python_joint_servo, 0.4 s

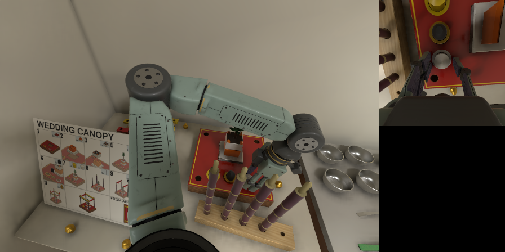R joints -4 108 93 126 77 91 0, 453 -286 833, 12 21 -97, 86 -51 0, 50. Torso joints 613. Base. Head -14 44. Camera 235 -20 1346, 69 -18 -70, -25 -97 0
arm.servo_j([-0.064, 1.883, 1.615, 2.193, 1.340, 1.597, 0.004])
arm.gripper.move(0.050)
torso.move(0.613)
base.move(0.000, 0.000, 0.000)
head.move(-0.249, 0.772)

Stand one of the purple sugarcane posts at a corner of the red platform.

arm.servo_j([-0.090, 1.919, 1.537, 2.191, 1.278, 1.630, 0.038])
